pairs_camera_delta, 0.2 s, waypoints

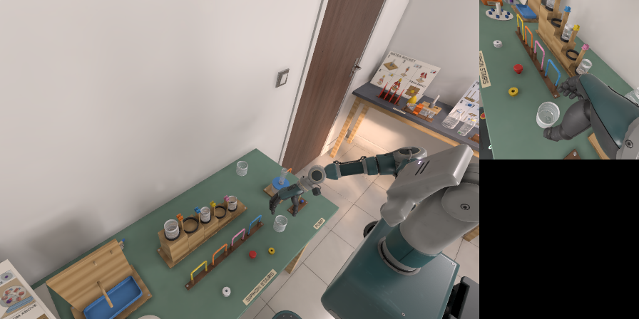R 190 229 1087, -11 91 40, -99 -13 2, 76, tips 15 1 124, 21 92 126, 4 92 125, -13 93 122, -28 94 107. Base. Camera 1005, 8 -72 -69

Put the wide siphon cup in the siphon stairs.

position x=-1 y=+5 z=+3 grip=+1 thumb thumb_x=+0 thumb_y=+0 thumb_z=+0 index index_x=+0 index_y=+0 index_z=+0 middle middle_x=+0 middle_y=+0 middle_z=+0 ring ring_x=+0 ring_y=+0 ring_z=+0 little little_x=+0 little_y=+0 little_z=+0 | base forward=+0 left=+0 turn_left=+0.0
